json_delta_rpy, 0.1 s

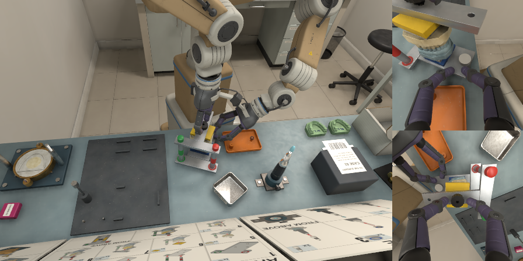R 306 -153 128, 0 0 -100, 67 -74 0, 34, tips 0 -25 145, 0 25 146. L 283 -86 26, -22 -73 -64, -96 29 0, 12, tips 0 15 146, 0 -13 147. Base. Camera 677 -377 630, -55 30 -78, 44 90 4

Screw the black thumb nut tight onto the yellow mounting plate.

{"right": {"rotation": {"roll": -0.1, "pitch": -0.1, "yaw": 10.9}, "grip": 0.25, "thumb": {"thumb_x": 0.0, "thumb_y": 2.0, "thumb_z": 0.0}, "index": {"index_x": 0.0, "index_y": -1.8, "index_z": 0.1}}}
